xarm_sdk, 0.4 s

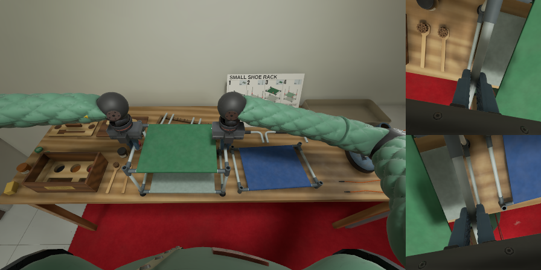R 537 -87 998, 0 0 -100, -1 -100 0, 11. L 539 273 997, 1 -1 -100, -1 -100 1, 11. Base. Head 0 50. Camera 136 2 1560, 63 0 -77, 0 -100 0
right.set_servo_cartesian([537.0, -87.0, 998.1, -179.9, 0.2, -0.3])
right.set_gripper_position(85)
left.set_servo_cartesian([538.7, 273.1, 996.5, 179.6, -0.3, -0.3])
left.set_gripper_position(85)
base.move(0.0, 0.0, 0.0)
head.move(0.0, 50.4)

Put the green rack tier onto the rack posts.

right.set_servo_cartesian([537.1, -90.2, 988.0, -180.1, 0.0, -0.3])
right.set_gripper_position(0)
left.set_servo_cartesian([538.8, 273.3, 985.2, 180.0, -0.1, -0.3])
left.set_gripper_position(8)
base.move(0.0, -0.1, 0.0)
head.move(-0.1, 50.3)
